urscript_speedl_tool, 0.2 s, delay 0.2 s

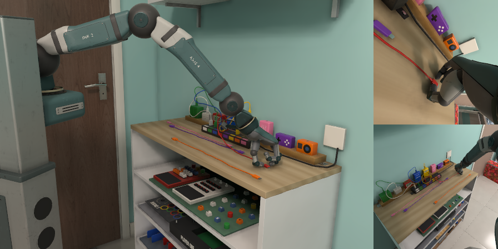R 257 377 958, 8 96 -27, 96 0 29, 8, tips 17 30 107, 18 64 108, 6 44 74. Base. Camera 376, 0 24 97, 100 -1 0

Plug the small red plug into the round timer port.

speedl(in_tool([0.000, 0.000, 0.000, 0.00, 0.00, 0.00]), a=5)
rq_move(247)
set_thumb([0.000, 0.017, 0.002])
set_index([0.001, -0.021, 0.004])
set_middle([0.000, 0.000, 0.000])
set_base([0.000, 0.000, 0.00])
